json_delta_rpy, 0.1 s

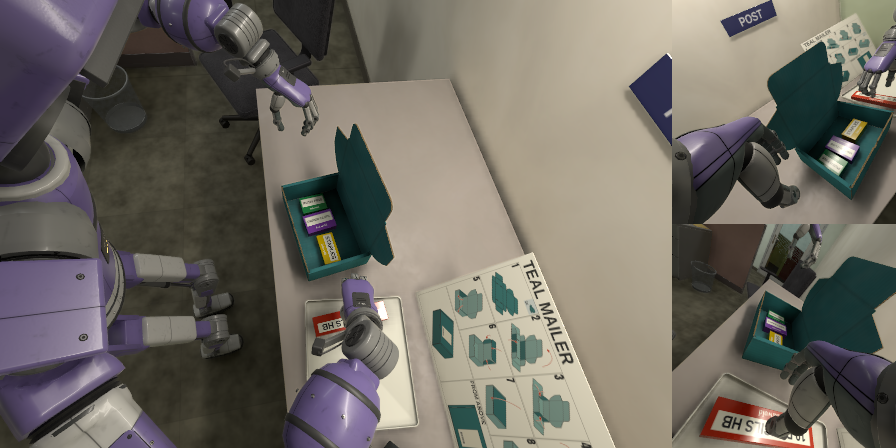R 450 -220 81, 0 0 -100, 37 93 0, 58, tips 15 10 125, 21 83 126, 4 83 125, -13 83 122. L 449 194 205, -8 -16 -98, -91 43 0, 40, tips 16 -19 124, 21 -74 125, 4 -74 125, -13 -75 122. Base. Camera 318 -316 810, 22 36 -91, 94 -34 9

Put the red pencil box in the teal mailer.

{"right": {"position": {"x": 0.5, "y": -7.0, "z": -4.1}, "rotation": {"roll": 0.1, "pitch": 0.0, "yaw": 4.1}}}
